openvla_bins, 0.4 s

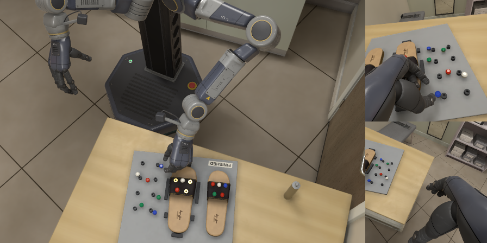R -314 -145 1279, 36 42 83, -33 89 -31, 96, tips 15 -12 123, 21 106 124, 4 106 125, -13 107 122, -28 104 102. L -56 142 1394, -43 41 81, -8 -90 42, 11, tips 15 -29 124, 15 -66 126, 7 -43 74, -10 -40 66, -22 -39 59. Camera 1382, -2 -42 -91

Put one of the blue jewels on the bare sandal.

128 128 128 128 128 128 255 128 128 128 128 128 128 128 128 128 128 128 128 128 128 128 124 128 136 128 130 131 28 128 128 128 128 128 128 128 128 128 128 128 128 128 128 128
